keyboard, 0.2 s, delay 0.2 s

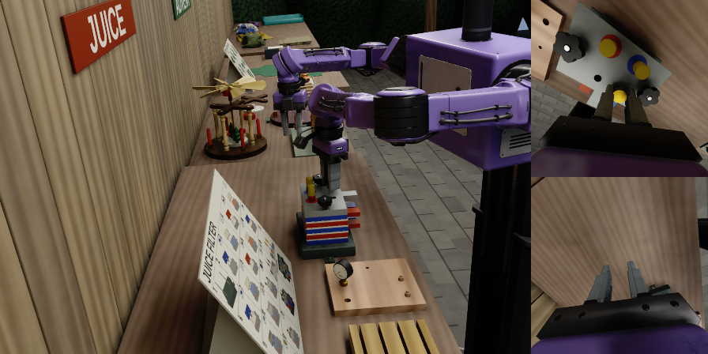R 39 517 1523, 1 100 0, 97 0 -25, 30. L 119 555 1210, 0 100 0, -39 0 92, 23. Base. Camera 1548, -3 40 92, 100 8 0

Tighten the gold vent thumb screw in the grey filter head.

L> s1 e23 x23
